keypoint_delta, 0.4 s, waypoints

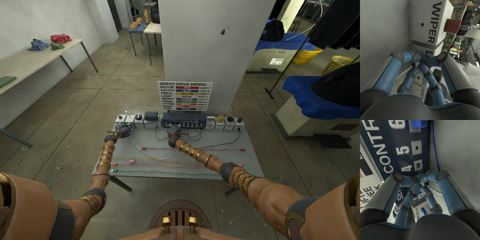R -48 921 687, -2 52 85, -76 55 -35, 6, tips 0 -11 173, 16 -7 174, -5 15 175, -9 1 171. L -479 921 704, 8 51 86, -74 -55 39, 7, tips 0 11 172, 16 6 174, -4 -16 175, -9 -2 171. Base. Head 0 50. Camera 973, 0 77 64, 100 0 0

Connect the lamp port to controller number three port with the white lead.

R501496511495509494505502497t500506496i482507489m504482488r511499493 L500498509505511492495502497t500495497i482494489m504519489r511501493 B500500500
